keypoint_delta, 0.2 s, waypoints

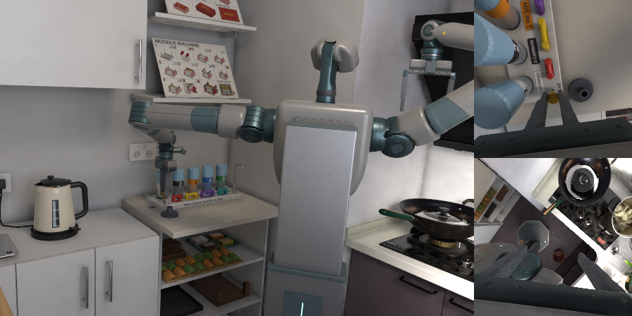R 648 82 1475, 0 100 0, 94 0 -35, 128. L -302 572 1932, 0 100 0, 61 0 -79, 26. Base. Camera 651, 1 19 98, 100 -6 0

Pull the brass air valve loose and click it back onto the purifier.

R500500500 L499500504487500513519502472 B500500500
